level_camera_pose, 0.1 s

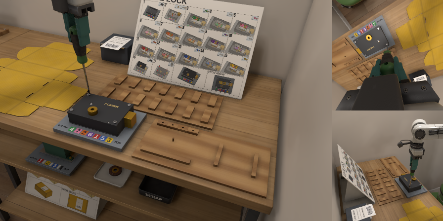R -213 287 683, 1 100 1, -80 0 60, 31. Base. Camera 1368, 2 60 80, 100 -4 0
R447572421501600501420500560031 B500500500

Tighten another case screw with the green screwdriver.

R447571420500600500420500560022
